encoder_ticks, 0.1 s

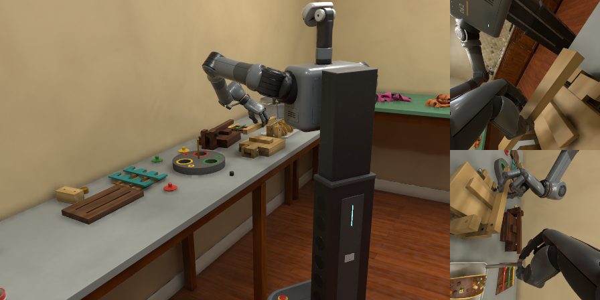R joints 35 46 -24 104 70 -57 -60, 671 -146 213, 62 4 -79, 5 99 9, 6, tips 18 31 123, 25 61 125, 6 45 64, -14 43 56. L joints 96 48 -122 80 -8 60 27, 530 29 142, 19 -38 -90, 85 52 -4, 19, tips 17 -28 124, 25 -63 124, 6 -63 123, -14 -42 57. Torso joints 748. Base. Camera -1371 1020 712, 88 -36 -31, -39 -92 -4
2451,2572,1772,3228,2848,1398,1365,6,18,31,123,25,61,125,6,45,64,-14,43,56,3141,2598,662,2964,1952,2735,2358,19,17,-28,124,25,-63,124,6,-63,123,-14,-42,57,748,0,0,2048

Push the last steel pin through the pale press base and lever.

2448,2573,1773,3230,2848,1398,1365,0,20,42,120,24,50,121,6,45,64,-13,43,56,3093,2581,675,2916,1993,2801,2341,4,20,-58,112,24,-48,119,6,-46,115,-13,-42,57,748,0,0,2048
